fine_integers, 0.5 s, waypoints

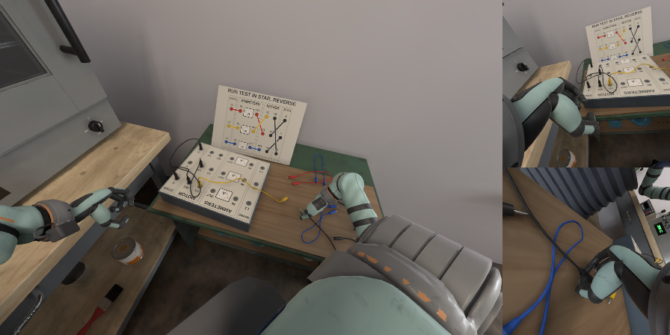R 230 -442 11, 20 -2 -98, 6 100 0, 2, tips 15 29 90, 15 50 91, 6 38 52. L 430 47 225, -20 -43 -88, -91 42 0, 11, tips 14 -22 90, 14 -57 92, 6 -36 62. Base. Head -36 41. Camera 141 -50 612, 50 -44 -75, -57 -81 9
22997,-44194,1098,844,29379,-141,215,1485,2904,8980,1520,4959,9101,552,3799,5224,43009,4675,22481,14502,-22805,3613,1144,1408,-2247,9032,1427,-5654,9153,554,-3650,6248,0,0,0,-6203,7184

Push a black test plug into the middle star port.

22989,-44192,1096,848,29384,-143,493,1480,2680,8984,1513,5198,9123,555,3721,5272,43023,4677,22446,14500,-22800,3611,1132,1446,-2207,9004,1389,-5640,9150,555,-3652,6260,-1,-1,-1,-6190,7180
